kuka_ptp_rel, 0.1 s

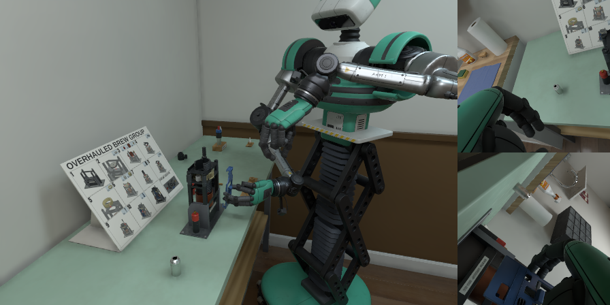R joints 42 3 -102 69 -48 -91 24, 479 7 114, 70 -71 8, 71 71 1, 53, tips 15 13 125, 24 80 125, 6 81 125, -10 43 56, -22 42 51. L joints 68 70 -63 124 62 -71 44, 457 217 313, -1 -1 -100, -98 17 1, 20, tips 15 -30 124, 24 -64 125, 6 -64 126, -10 -41 66, -22 -39 60. Torso joints 412. Base. Camera 854 727 551, -43 -83 -35, -89 46 -2

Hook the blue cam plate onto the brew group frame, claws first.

R: PTP_REL {A1 0.00, A2 -0.06, A3 0.04, A4 -0.27, A5 -0.02, A6 0.17, A7 0.06}
R: GRIP(38.1)
L: PTP_REL {A1 -0.08, A2 0.27, A3 0.03, A4 0.05, A5 0.12, A6 0.22, A7 -0.12}
L: GRIP(19.9)
